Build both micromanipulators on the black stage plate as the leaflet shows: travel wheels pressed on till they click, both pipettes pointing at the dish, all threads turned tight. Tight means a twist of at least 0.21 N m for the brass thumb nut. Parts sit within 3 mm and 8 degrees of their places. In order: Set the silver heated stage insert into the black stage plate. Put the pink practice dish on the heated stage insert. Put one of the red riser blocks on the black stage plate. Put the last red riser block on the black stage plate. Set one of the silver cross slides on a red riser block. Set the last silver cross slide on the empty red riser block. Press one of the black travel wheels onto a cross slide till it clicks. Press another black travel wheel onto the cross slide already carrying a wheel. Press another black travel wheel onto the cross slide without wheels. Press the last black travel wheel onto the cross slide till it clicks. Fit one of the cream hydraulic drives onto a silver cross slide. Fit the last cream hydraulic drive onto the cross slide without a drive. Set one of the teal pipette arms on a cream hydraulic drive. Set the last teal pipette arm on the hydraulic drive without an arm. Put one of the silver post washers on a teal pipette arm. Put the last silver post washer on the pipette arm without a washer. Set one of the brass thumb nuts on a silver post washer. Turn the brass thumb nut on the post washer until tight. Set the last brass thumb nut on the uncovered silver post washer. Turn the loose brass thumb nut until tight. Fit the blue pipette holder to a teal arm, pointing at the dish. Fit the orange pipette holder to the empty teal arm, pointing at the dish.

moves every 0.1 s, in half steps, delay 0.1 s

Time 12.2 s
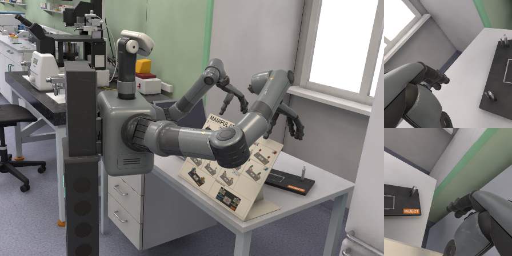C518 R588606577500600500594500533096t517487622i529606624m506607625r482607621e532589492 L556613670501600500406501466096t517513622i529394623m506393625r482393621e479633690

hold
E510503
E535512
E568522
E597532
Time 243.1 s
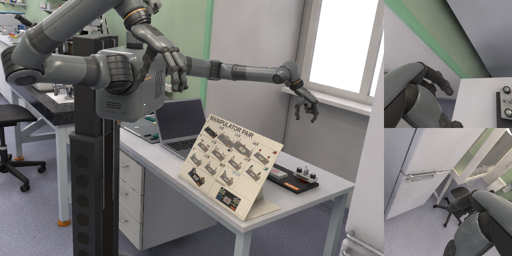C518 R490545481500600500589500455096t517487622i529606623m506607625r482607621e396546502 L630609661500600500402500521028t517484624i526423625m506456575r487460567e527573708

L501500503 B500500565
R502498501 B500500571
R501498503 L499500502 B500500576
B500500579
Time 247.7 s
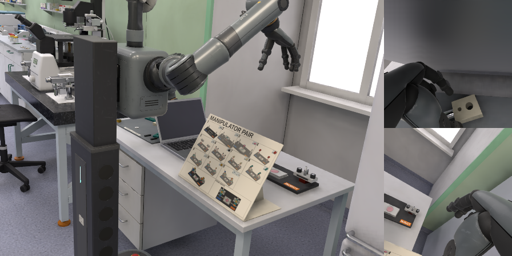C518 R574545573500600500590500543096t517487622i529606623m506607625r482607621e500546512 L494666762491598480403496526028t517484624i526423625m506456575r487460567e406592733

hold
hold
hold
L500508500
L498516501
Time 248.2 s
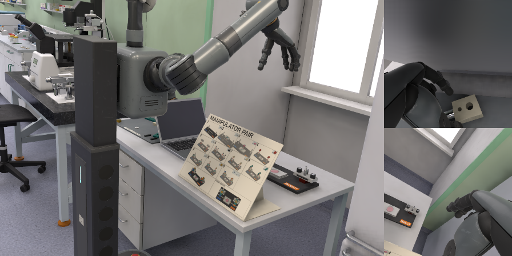C518 R574545573500600500590500543096t517487622i529606623m506607625r482607621e500546512 L494667762491598480403496526028t517484624i526423625m506456575r487460567e406592733

L498518501
L498518501502500499500t500496500i500502500
L500514500t500494500i499508500
L500510500t500494500i499511500
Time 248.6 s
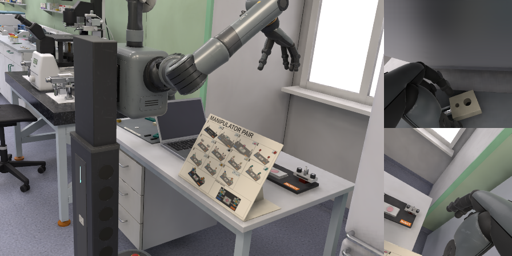C518 R574545573500600500590500543096t517487622i529606623m506607625r482607621e500546512 L493671762491598481403496526024t517481624i526426625m506456575r487460567e407594732

Lt500496500i500504500
L500502500t500499500i500498500
Lt501486497i499514496m500500499r500500498
Lt503471491i498529489m500500497r500500497
Lt505460484i497539482r500500497
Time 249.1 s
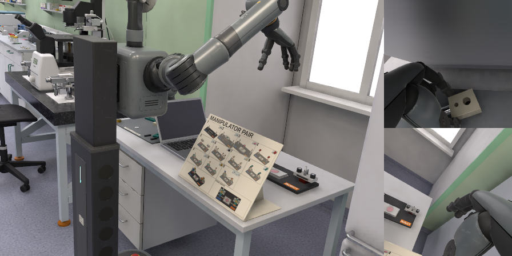C518 R574545573500600500590500543096t517487622i529606623m506607625r482607621e500546512 L494671762491598481403496526017t516477623i526431624m506456574r487460566e407594732

Lt506462484i497537482m500500497r500500497
L500496500t507463485i497536483m500500497r500500497
L499480503t509466487i497534485m500500497r500500497
L494458508500498500500t510470490i498530488m500500497r500500497
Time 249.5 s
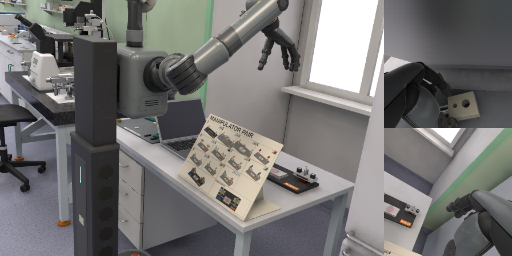C518 R574545573500600500590500543096t517487622i529606623m506607625r482607621e500546512 L494670762491598481403496525015t511475623i525432624m506456570r487460561e406594732

L479436526502488499500t510474492i498527490m500500497r500500497
L462422550506474498500t509478494i498524492m500500497
L462416576511460496500t508480495i498522493m500500497r500499498
L470422594514450498500t507482496i498520494m500500497e457440504
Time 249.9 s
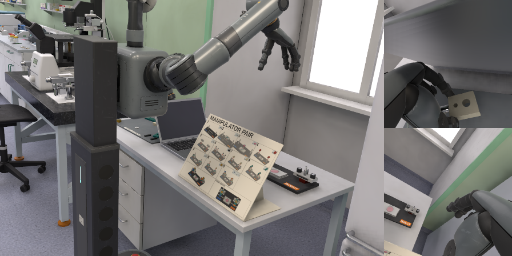C518 R574545573500600500590500543096t517487622i529606623m506607625r482607621e500546512 L488656770495599484401497512016t515476623i526431625m506456566r487460558e397584733

L486434606514444498500t505483496i498519494m500499498r500499499e484452509
L502446615515442499500t504483496i498517495r500499499
L518460620515446501500m500499499r500499499
L530472623516454503500t504479495i498520494r500499499
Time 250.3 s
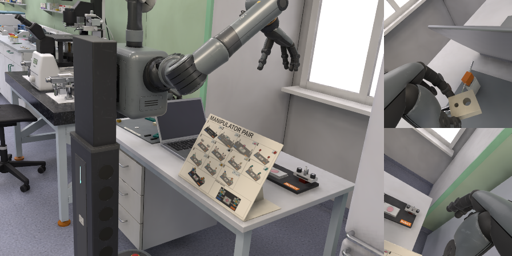C518 R574545573500600500590500543096t517487622i529606623m506607625r482607621e500546512 L486643794501600493404499471018t517477623i525431625m506455564r487458557e398578735

L539482620511468503500t504477494i498522493
L542490608507482502500i498523492
L534500579i498522492
L525506551t505478494
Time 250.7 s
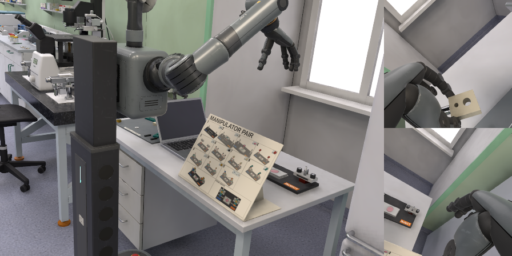C518 R574545573500600500590500543096t517487622i529606623m506607625r482607621e500546511 L494639819500600499413500451017t516477623i525431625m506455563r486457556e420581739

L514504523
hold
hold
hold
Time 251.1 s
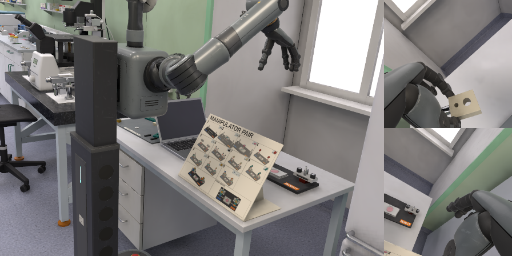C518 R574545573500600500590500543096t517487622i529606623m506607625r482607621e500546512 L496640823500600499413500451017t516477623i525432625m506455563r486457556e427581739

hold
hold
B500500498
B500500493
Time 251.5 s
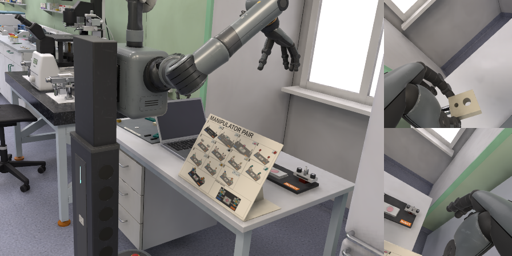C518 R574545573500600500590500543096t517487622i529606623m506607625r482607621e500546511 L497640823500600500412500452017t516477623i525432625m506455563r486457556e427581739

B500500484
B500500474
R501500496 L504498499 B500500465
B500500458
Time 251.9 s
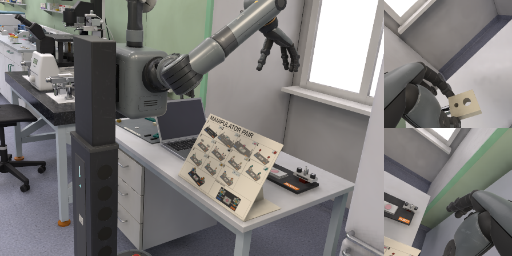C518 R571545564500600500593500537096t517487622i529606623m506607625r482607621e493546508 L511640819500600500409500458017t516477623i525432625m506455563r486457556e436581739

L503498497 B500500452
R499500498 B500500446
L500500500 B500500439
B500500433
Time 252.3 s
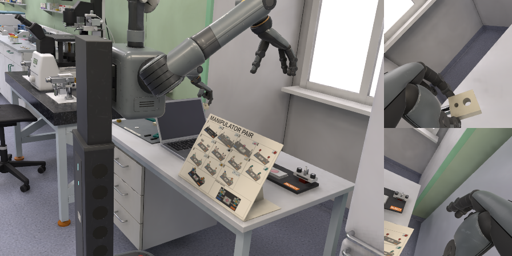C518 R563545546500600500597500524096t517487622i529606623m506607625r482607621e475546500 L538640807500600500404500470017t516477623i525432625m506455563r486457556e456581738

R499500498 L503498498 B500500429
B500500425
B500500421
R499500498 B500500418
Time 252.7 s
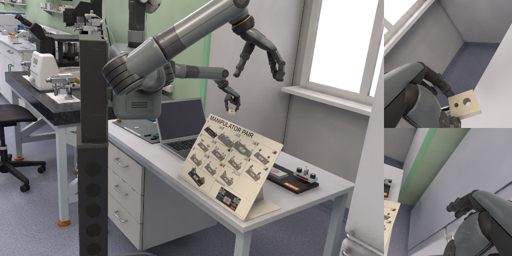C518 R543545518500600500600500500096t517487622i529606623m506607625r482607621e450546495 L583640777500600500400500495017t516477623i525432625m506455563r486457556e484581731

B500500416
R499500499 B500500416
B500500416
B500500417
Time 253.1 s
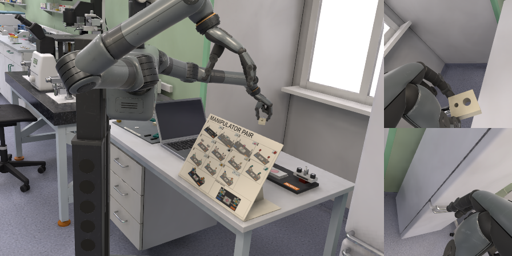C518 R520545497500600500598500478096t517487622i529606623m506607625r482607621e420546496 L616640741500600500401499517017t516477623i525432625m506455563r486457556e512581716

B500500419
B500500423
B500500426
B500500430
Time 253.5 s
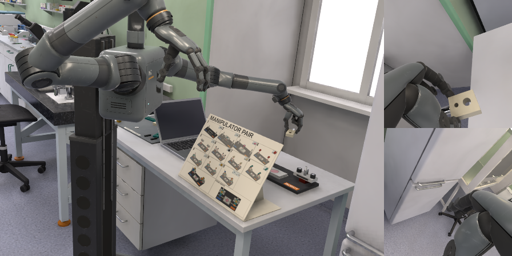C518 R487545480500600500588500453096t517487622i529606623m506607625r482607621e394546504 L643640690500600500409499542017t516477623i525432625m506455563r486457556e534581696

B500500436
B500500442
B500500449
L499500504 B500500455
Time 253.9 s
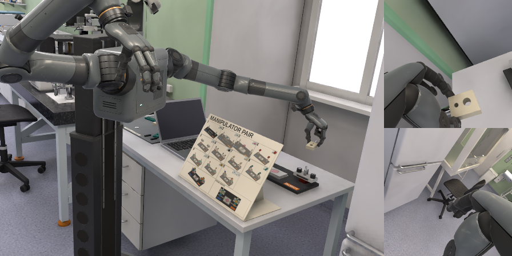C518 R462545474500600500578500438096t517487622i529606623m506607625r482607621e375546514 L654640652500600500418499558017t516477623i525432625m506455563r486457556e548581678

R502500502 B500500463
B500500471
L500498502 B500500479
R502498500 B500500488
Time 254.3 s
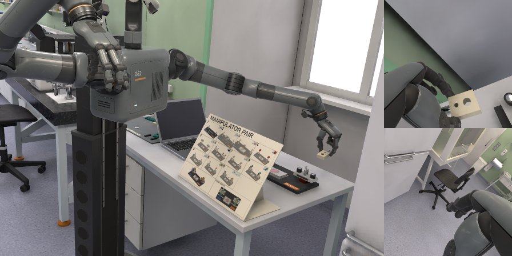C518 R450545472501600500573500431096t517487622i529606623m506607625r482607621e366546520 L656640633500600500424500564017t516477623i525432625m506455563r486457556e553581668

L500500504498500500500
hold
hold
hold
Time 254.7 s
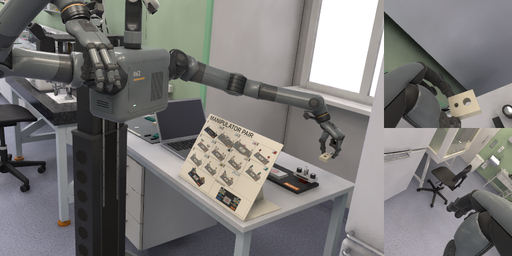C518 R449545472500600500572500430096t517487622i529606623m506607625r482607621e365546520 L657640631500600500424500565017t516477623i525432625m506455563r486457556e554581667

hold
L498498500
R500500500
hold
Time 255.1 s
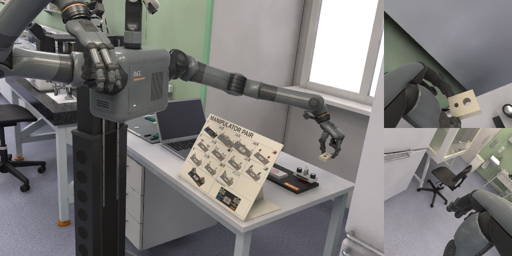C518 R449545472500600500572500430096t517487622i529606623m506607625r482607621e365546520 L657640631500600500424500565017t516477623i525432625m506455563r486457556e554581667

hold
hold
L484504503498500504500
L464512507494498508500
L444526506487498516500
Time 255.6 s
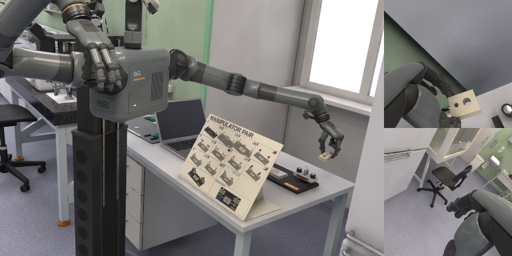C518 R449545472500600500572500430096t517487622i529606623m506607625r482607621e365546520 L654641632498600499424499565017t516477623i525432625m506455563r486457556e552582672

L432536500481500521500
L440534496483500519500
L456526496488500514500
L476512497494500508500
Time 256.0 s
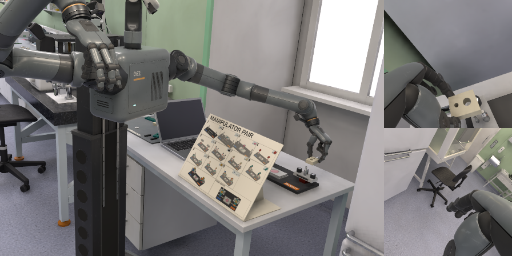C518 R449545472500600500572500430096t517487622i529606623m506607625r482607621e365546520 L641648631486598488424497565017t516477623i525432625m506455563r486457556e547586680

L492504500
hold
hold
L500502500500502500500
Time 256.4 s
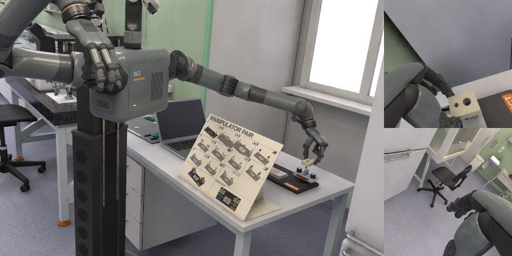C518 R449545472500600500572500430096t517487622i529606623m506607625r482607621e365546520 L639649631483598486424496565017t516477623i525432625m506455563r486457556e546586680

L498506500500504500500
L498512500
L500520500
L500524500
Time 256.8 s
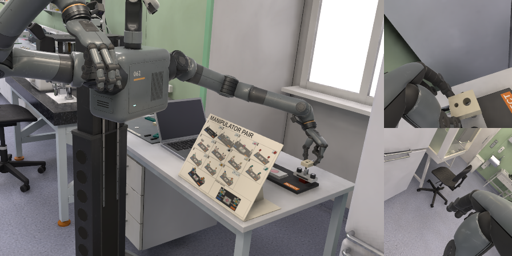C518 R449545472500600500572500430096t517487622i529606623m506607625r482607621e365546520 L639652631483598486425496566017t516477623i525432625m506455563r486457556e547587679

L500522500
L500518500
L500518500
L500522500
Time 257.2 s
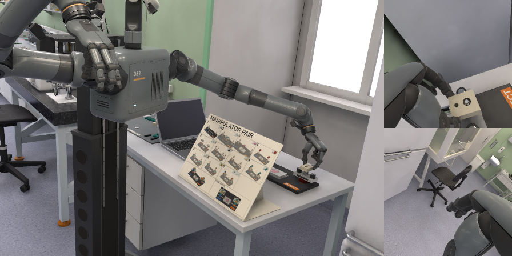C518 R449545472500600500572500430096t517487622i529606623m506607625r482607621e365546520 L639656631483598486425496566017t516477623i525432625m506455563r486457556e547589677

L500526500
L500522500
L500512500t504483496i499517495
L500506502t501494499i499506499
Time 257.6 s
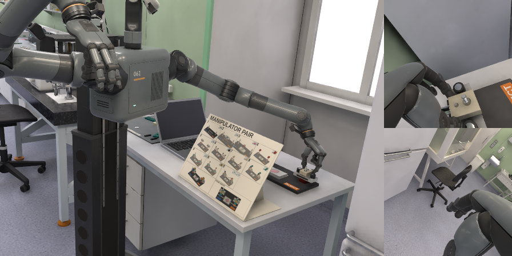C518 R449545472500600500572500430096t517487622i529606623m506607625r482607621e365546520 L639661631483598486425496566018t516477623i525432625m506455563r486457556e547591675

Lt500501500i500499500
Lt500501500i500499500
Lt500501500i500499500
L500502500t500502500i500498500
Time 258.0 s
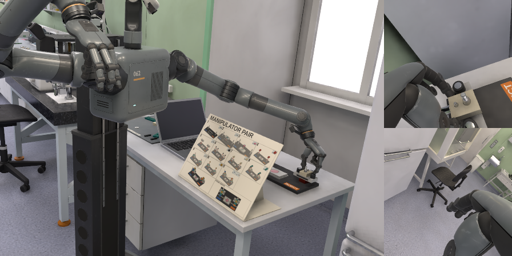C518 R449545472500600500572500430096t517487622i529606623m506607625r482607621e365546520 L639661631483598486425496566021t516479624i526429625m506455563r486457556e547591674

Lt500505500i500495500m500501502r500501502
Lm500501505r500501505
Lt501502500i501496500m500500506r500502506
L500496500m500500506r500502506
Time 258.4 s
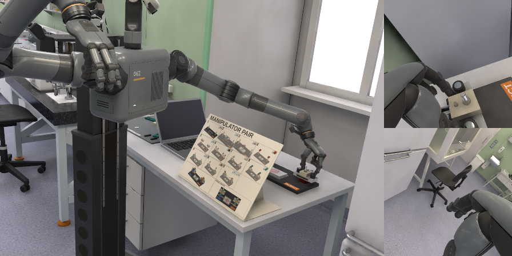C518 R449545472500600500572500430096t517487622i529606623m506607625r482607621e365546520 L639661631483598486425496566027t516483624i526424625m506456568r487459561e547591674

L500482500m500500506r500501505
L498464504502502498500t500501500i500499500m500501505
L497444528502506496500r500500502
L496432556504514494500
